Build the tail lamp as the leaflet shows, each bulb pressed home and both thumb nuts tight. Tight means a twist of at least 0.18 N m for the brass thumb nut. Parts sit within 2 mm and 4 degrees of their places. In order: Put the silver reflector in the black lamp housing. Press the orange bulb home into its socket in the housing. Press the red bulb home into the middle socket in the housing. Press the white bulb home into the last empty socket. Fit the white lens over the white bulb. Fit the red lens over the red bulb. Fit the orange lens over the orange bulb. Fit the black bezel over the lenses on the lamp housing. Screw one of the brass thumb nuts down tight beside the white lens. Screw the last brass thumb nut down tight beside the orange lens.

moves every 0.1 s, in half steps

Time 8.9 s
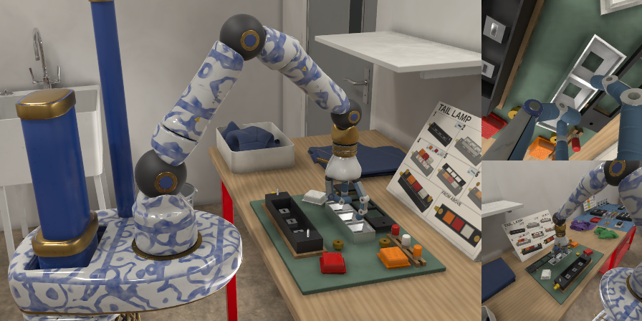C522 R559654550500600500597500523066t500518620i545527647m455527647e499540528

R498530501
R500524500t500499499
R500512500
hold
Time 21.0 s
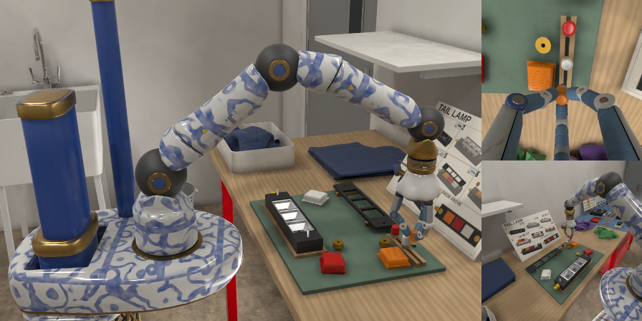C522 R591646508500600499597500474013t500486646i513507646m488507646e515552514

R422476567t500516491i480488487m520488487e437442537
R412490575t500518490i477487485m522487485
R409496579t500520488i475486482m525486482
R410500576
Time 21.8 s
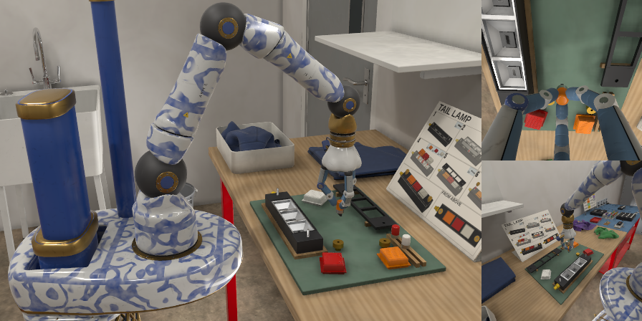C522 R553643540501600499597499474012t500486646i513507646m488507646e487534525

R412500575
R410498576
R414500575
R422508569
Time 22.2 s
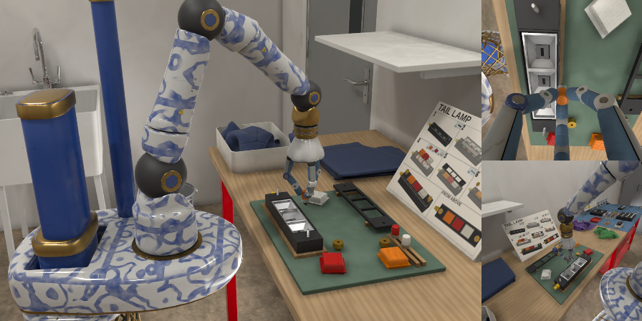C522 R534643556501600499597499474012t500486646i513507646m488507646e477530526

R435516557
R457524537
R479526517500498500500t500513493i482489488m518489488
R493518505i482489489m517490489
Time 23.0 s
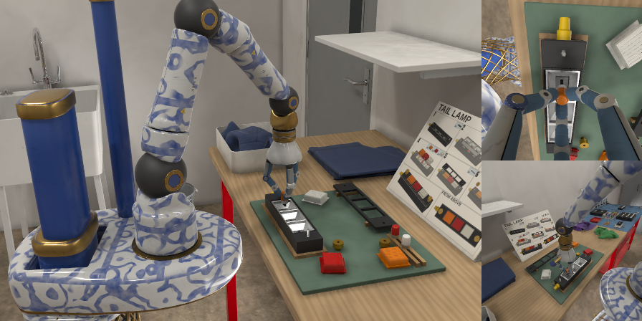C522 R524648565501600499597499475013t500486646i513507646m488507646e475530530

R500510500
R500518500500502500500
R500520500
R500518500
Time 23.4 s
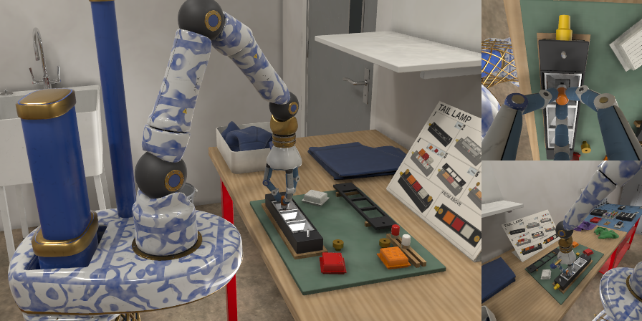C522 R524652565500600499597499474013t500486646i513507646m488507646e477531531

R500514500
R500512500
R500512500
R500512500
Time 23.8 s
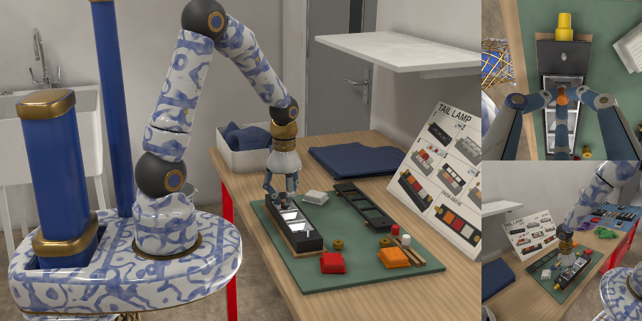C522 R524654565501600499597499474013t500486646i513507646m488507646e479532532

R500514500t500514492i481489488m519489488
R500520500t500516491i479488486m521488486
R500524500t500518490i476487484m524486484
R500526500t500519490i475486483m525486483
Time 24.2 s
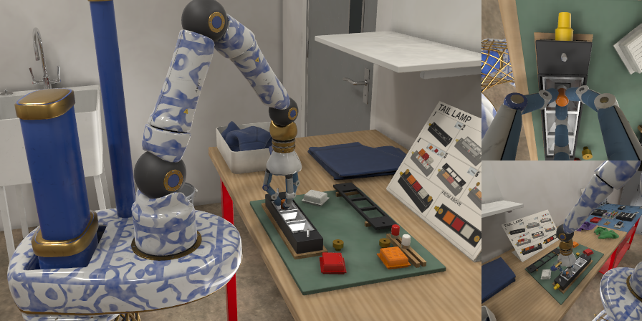C522 R524655565501600500597499474012t500486645i513507645m488507645e479532533

hold
hold
R500518500
R500510500
R500506500
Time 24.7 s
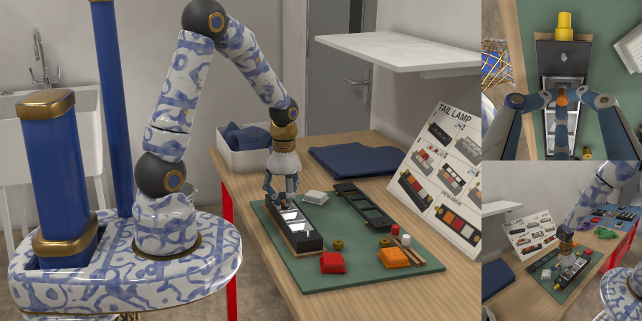C522 R524655565501600500597499474012t500486645i513507645m488506645e479532533

R500500500
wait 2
R500500500t500517491i478487485m522487485
hold
R500500500
hold
Rt500515492i480489488m520489487
Rt500506497i491495496m509495496
Rt500499500i501500500m499500500
R500502500t500499500i501500500m499500500
Rt500499500i501501500m499501500
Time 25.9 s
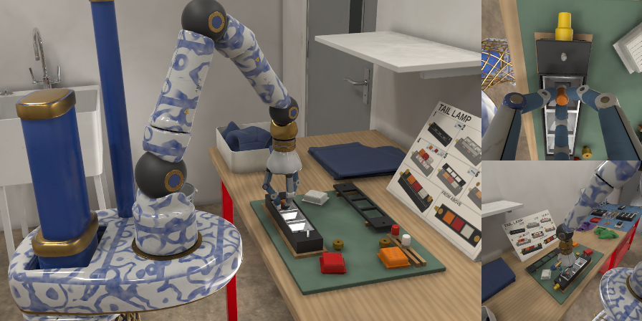C522 R524655565501600499597499474016t500484646i515508646m486507646e479532533

Rt500498500i501501500m499501500
Rt500496500i503502500m496502500
Rt500494500i505503500m494504500
Ri504502500m495503500
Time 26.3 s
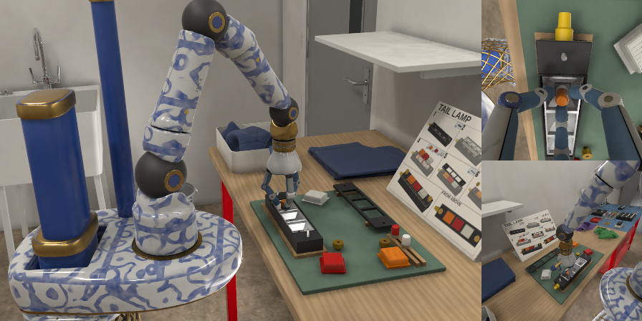C522 R524655565501600499597499474026t500479646i518510646m482510646e479532533

hold
R500498500t500499501
R500480500t500499501
R503458497500502500500t500499501
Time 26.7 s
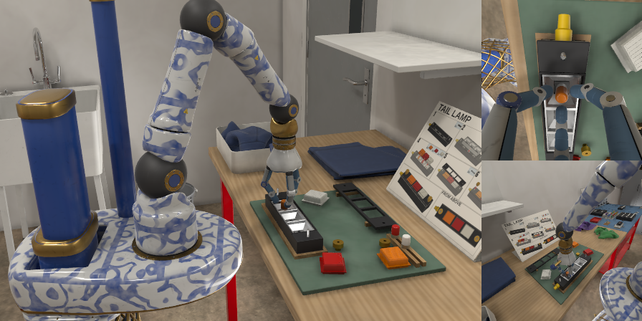C522 R524652565501600499597499474029t500477647i520511646m480511646e478531532

R531458481498512501500
R568472461499524503500
R592486449501536502500
R598494444500544500500
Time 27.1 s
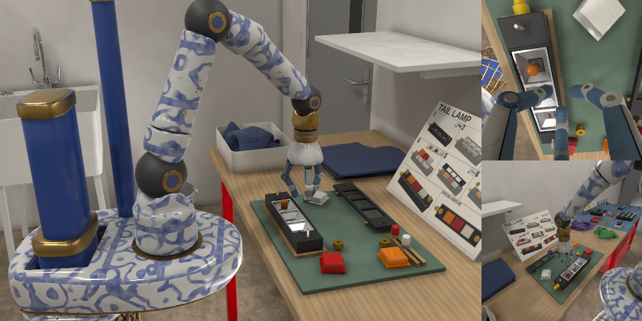C522 R539646557499600499589500454030t500477647i520511646m480511646e481532529

R600500444500548500500
R603502445499548498500
R602500443499548498500
R602500443499548498500
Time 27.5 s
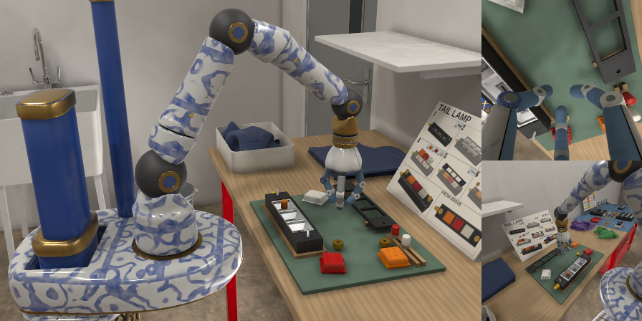C522 R561647545499600499567500426030t500477647i520511646m480511646e493538530

R602500443499546498500
R600500444499546498500
R593500448499540498500
R583502455499532498500
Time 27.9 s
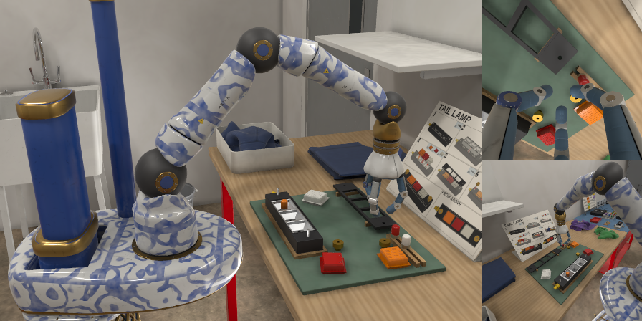C522 R582647533498600499541500409030t500477647i520511646m480511646e507548530

R559512469501520497500
R533520480501508497500
R514516492
hold
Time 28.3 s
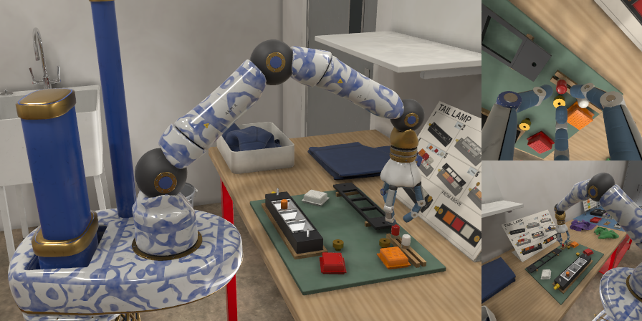C522 R589650529499600500534500406030t500477647i520511646m480511646e514554528

R500500500500500500500
hold
hold
R499516503499500498500
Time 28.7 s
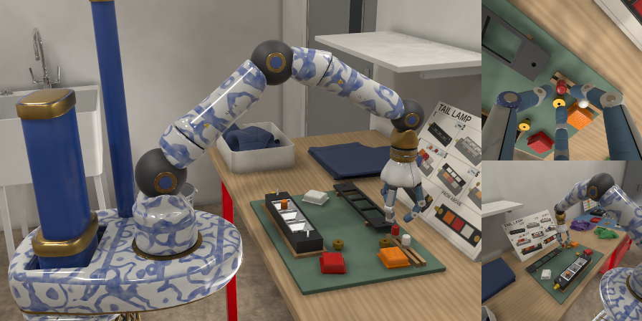C522 R589650529499600500534500406030t500477647i520511646m480511646e514554528

R499530503
R499532503499500498500
R498524501
R498512501
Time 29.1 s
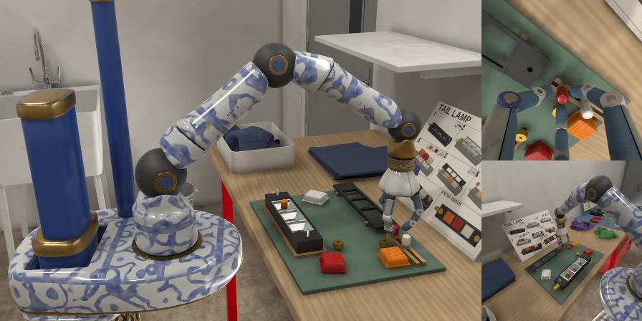C522 R588656530500600499534499406030t500477647i520511646m480511646e515556529

R500504500
hold
hold
R501498497t500503500i498499501m502499501
Rt500509500i493497501m507496501
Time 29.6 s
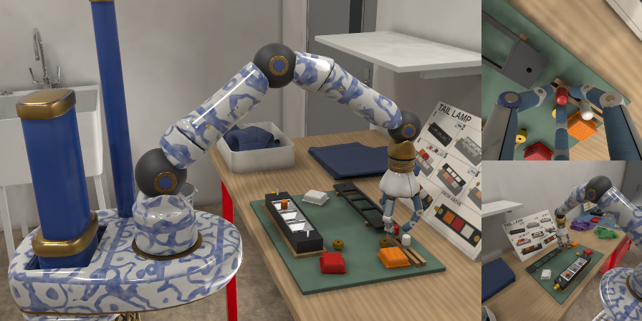C522 R589656530500600499534499406027t500479647i519510647m481511647e516556529

Rt500505500i497499500m503498500
R500498500t500507497i491495496m509495496
R500486500t500503500i497498500m503498500
R496470502t500501500i501500500m501500500
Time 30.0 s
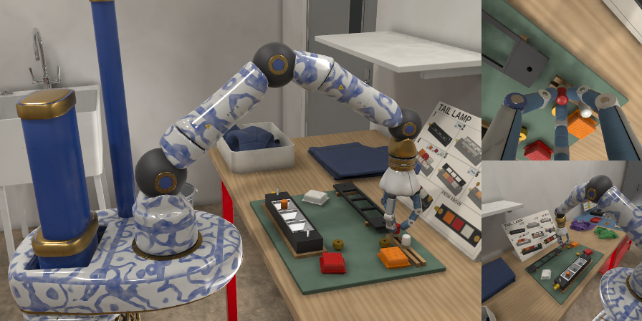C522 R589654530500600499534499406016t500485647i514508647m485508647e515556529

R481448506t500507497i490495495m510495495
R462436512t500515491i480489487m520489487
R431448522t500520488i475486482m524486482
R407472532t500518489i476486483m523486483
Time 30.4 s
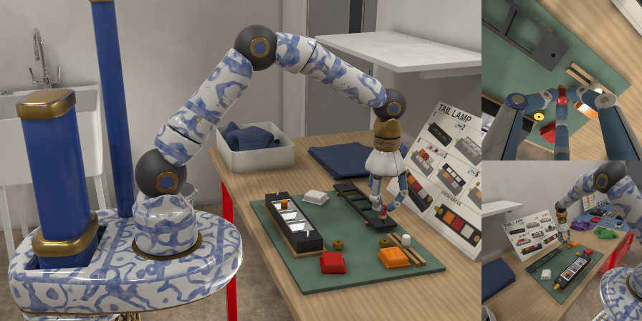C522 R578644533501600499534499406012t500487645i513508645m488507645e506546529

R394490537
R390498539m523487484
R390500539t500517490
R390500537
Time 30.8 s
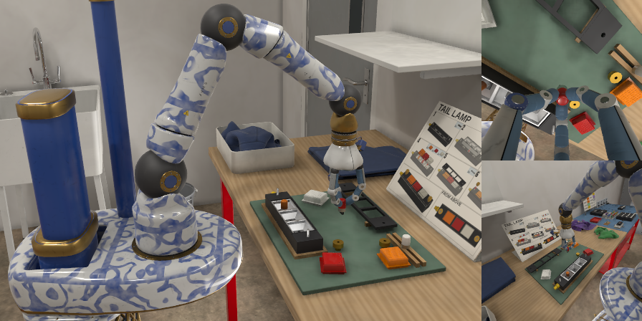C522 R554643541501600499534499406012t500487645i513508645m488507645e489535529

R390500537
R393502535
R403508533
R421516528
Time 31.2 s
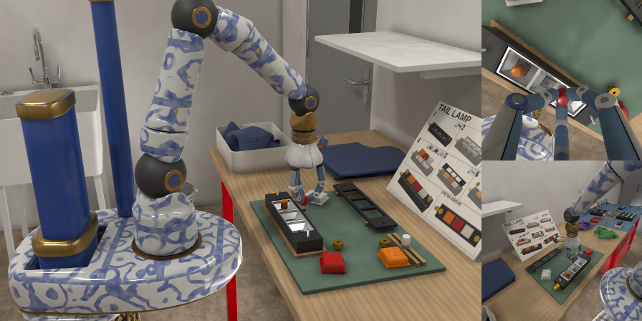C522 R532644549501600500534499406012t500487645i513508645m488507645e475529526

R449524519
R475528508
R493520503
R498506501
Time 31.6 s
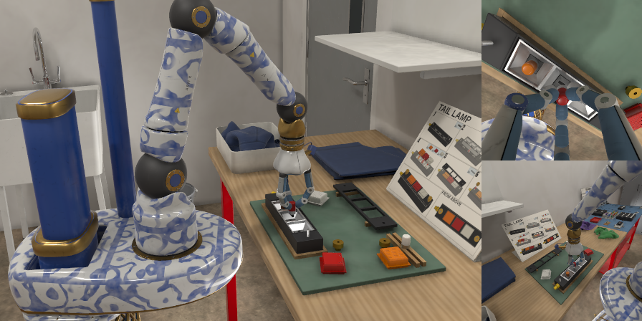C522 R527649550501600499534499406012t500487645i513508645m488507645e473529527

hold
hold
R500510500
R498520501
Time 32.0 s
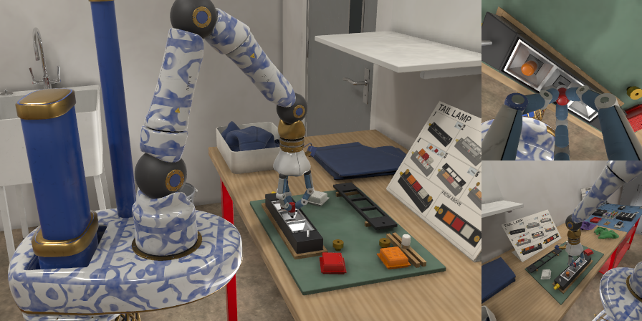C522 R527650550500600499534499406012t500487645i513508645m488507645e474529527

R499520503497500499500
R501516502
R500514500
R499512498
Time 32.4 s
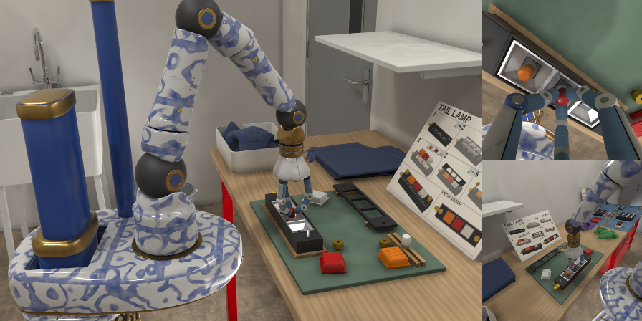C522 R527654551501600498534498406012t500487645i513508645m488507645e476530529

R499512498
R500512500
R500514500
R500518500
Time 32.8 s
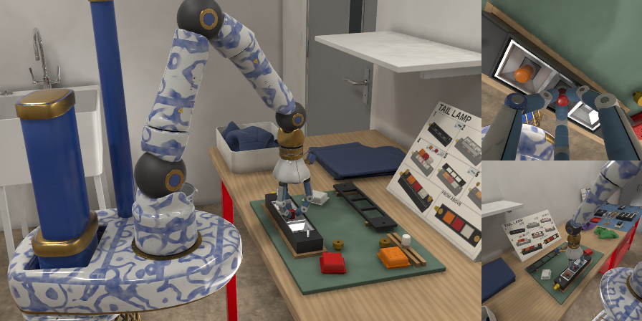C522 R527655551501600499535498406012t500487645i513508645m488507645e477531530

R500522500
R500524500
R500524500
hold
R500516500
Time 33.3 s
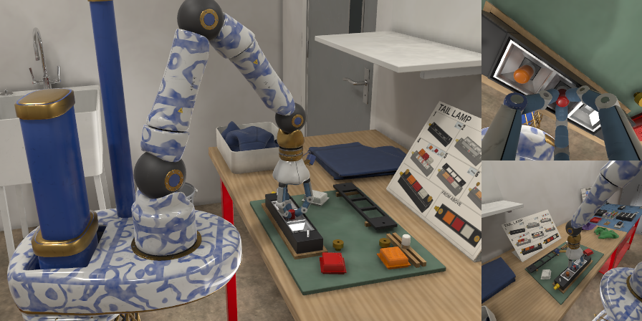C522 R527655551501600499535498406012t500487644i512508644m488507644e477531531

R500510500
R500504500
R500500500
R500500500
hold
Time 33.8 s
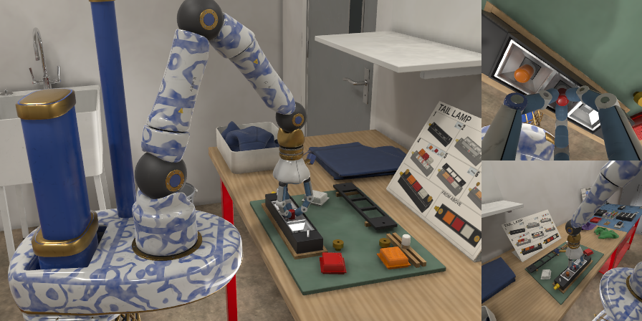C522 R527655551501600498535498406012t500487645i513508645m487507645e477531530

hold
Rt500509495i488493493m512493493
Rt500501500i499500500m501500500
Rt500499500i501500500m499500500
Rt500499500i501501500m499501500
Rt500498500i501501500m499501500
Rt500498500i502501500m498501500
Rt500497500m498501500
hold
Rt500497501i502501501m498502501
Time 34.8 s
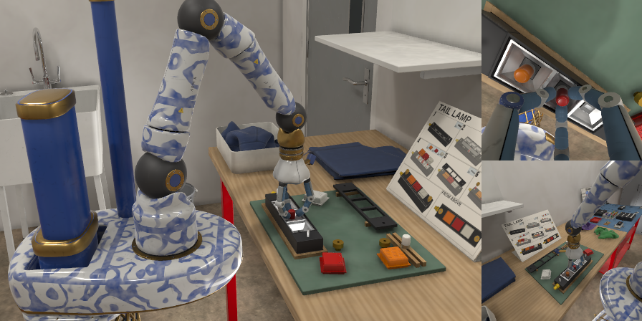C522 R527655551501600498535498406022t500481645i516510645m484509645e477531530

Rt500497501i503501501m497502501
R500486500t500497501i503501501
R501464497t500497501i502501501
R521458487
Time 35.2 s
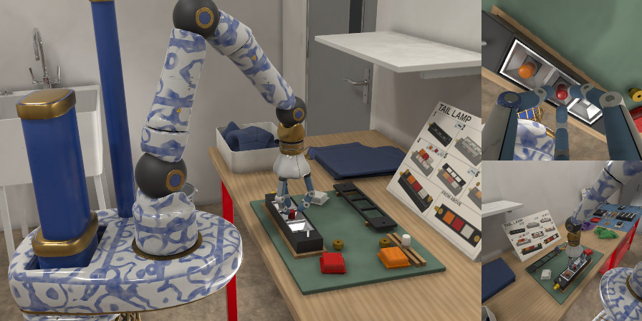C522 R528650550501600499534498406028t500478647i519511647m481511646e475530528

R557468470i501501500
R586484456501500502500
R598494449
R602498447
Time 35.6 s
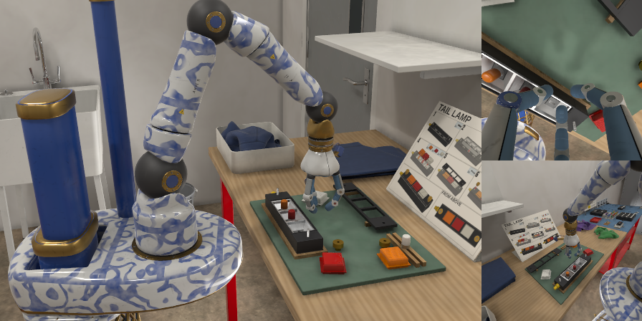C522 R546647541500600499534499406029t500477647i520511646m481511646e482532528

R602500447
R602500447
R600500448501500497500
R600500448
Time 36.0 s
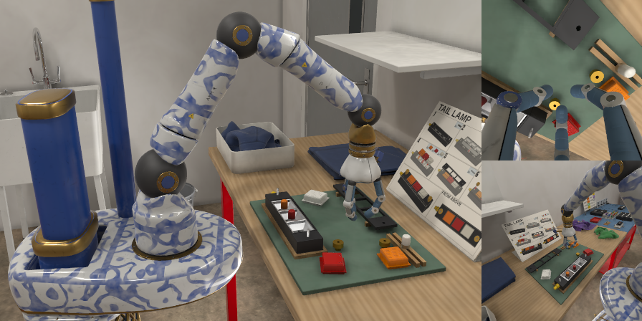C522 R568647529500600499534499406029t500477647i520512646m481511646e497539528

R600502448
R596502450502500499500
R584502457
R564508467
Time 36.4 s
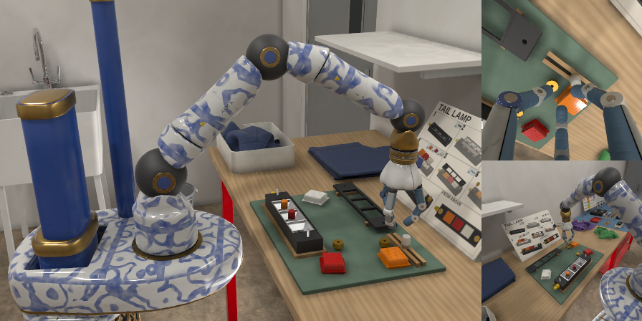C522 R587647519499600500534500406029t500477647i520512646m481511646e512551524

R539516480
R520518490
hold
hold
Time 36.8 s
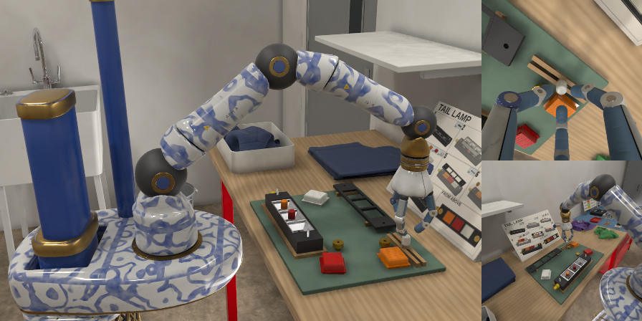C522 R591650517500600500534500406029t500477647i520512646m481511646e516555523

hold
hold
R501516502497500499500
R501530502
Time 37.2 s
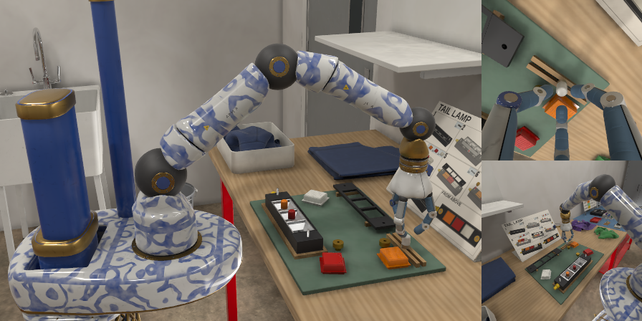C522 R591653518500600499535499406029t500477647i520512646m481511646e517556523

R501530502
R500522500
R499512498
hold
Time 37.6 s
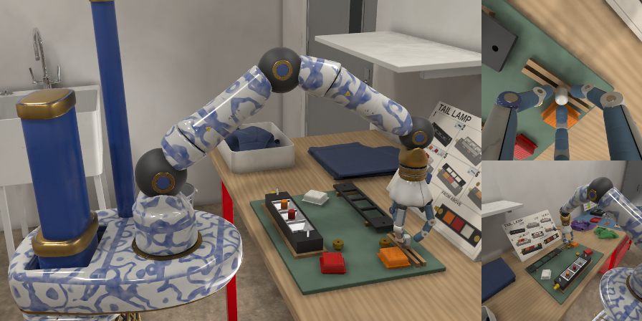C522 R591657517500600499534499406029t500477647i520512646m481511646e518557523

hold
hold
Rt500506500i496497500m504498500
Rt500511500i491495500m509495500
Rt500504499i496498499m504498499
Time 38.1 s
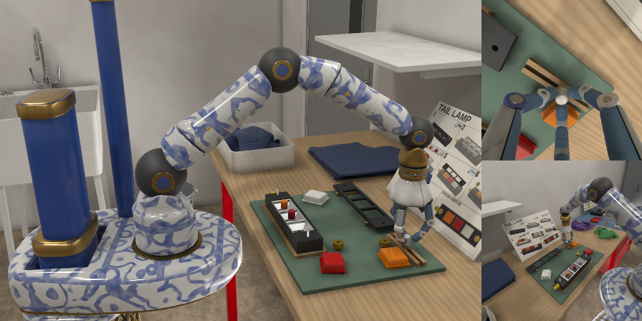C522 R591656517500600499534499406017t500485647i515509647m486508646e518557523

Rt500510496i487493494m513493494
Rt500517491i479488487m521488487
Rt500520488i475486483m524486483
R500492500t500519489m523486484
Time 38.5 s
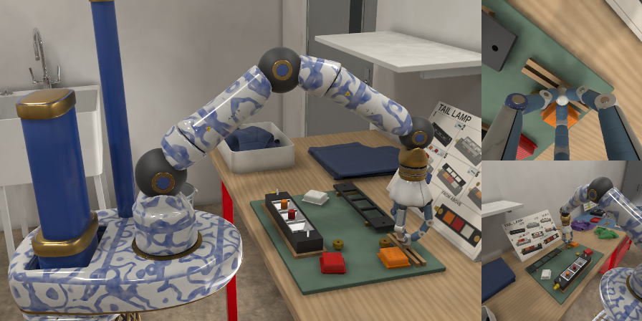C522 R591656517500600499534499406012t500487645i513508645m488507645e518557523

R500478500
R491460504
R475440508
R450440514
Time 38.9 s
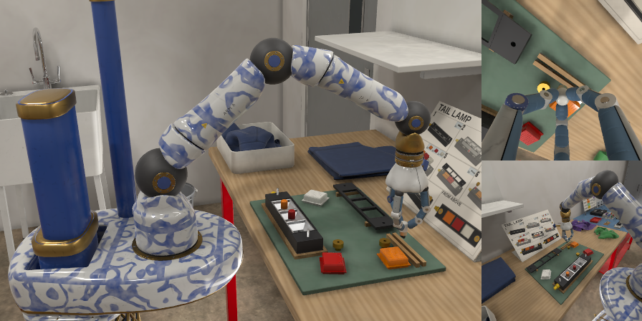C522 R588647519501600499534499406012t500487645i513508645m488507645e514553524

R419460523
R398482531
R393494534
R391498534
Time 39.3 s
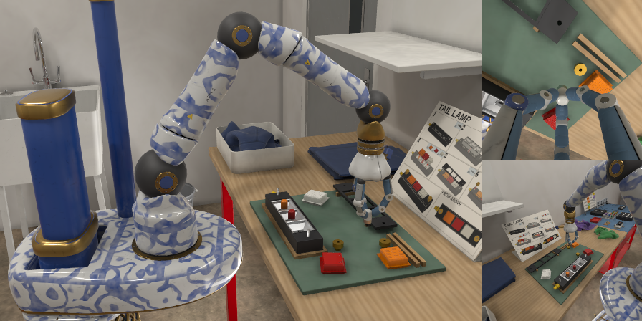C522 R566643525501600499534499406012t500487645i513508645m488507645e498539525

R390500532
R390500532
R392500532
R397504529
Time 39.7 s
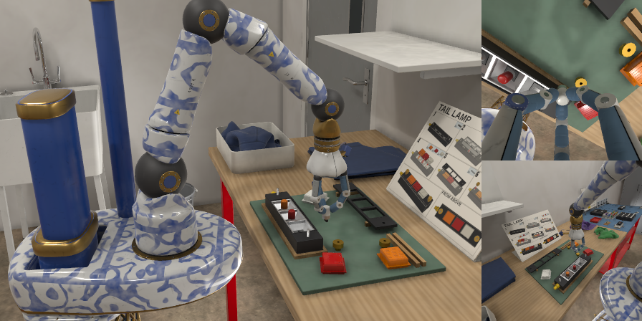C522 R543643532501600499535499406012t500487645i513508645m488507645e480530523

R409512527
R435520520
R464528513
R484524504
